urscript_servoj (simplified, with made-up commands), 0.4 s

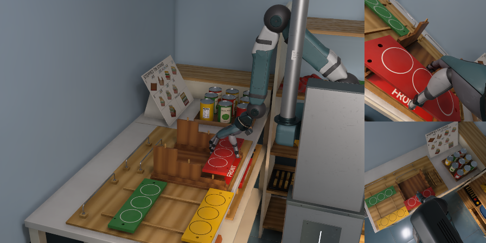R joints -91 42 136 -35 0, 40 416 104, 0 0 -100, -1 100 0, 93, tips 15 -7 125, 21 101 125, 4 101 125. Torso joints 805. Base. Camera -1542 51 969, 86 30 -41, 33 -94 1
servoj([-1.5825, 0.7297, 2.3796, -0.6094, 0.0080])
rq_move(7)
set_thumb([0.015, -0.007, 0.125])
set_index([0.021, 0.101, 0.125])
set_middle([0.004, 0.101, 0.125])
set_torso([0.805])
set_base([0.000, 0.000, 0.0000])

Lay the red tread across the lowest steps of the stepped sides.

servoj([-1.5710, 0.7882, 2.3292, -0.6222, -0.0059])
rq_move(46)
set_thumb([0.016, 0.020, 0.127])
set_index([0.021, 0.084, 0.128])
set_middle([0.004, 0.091, 0.126])
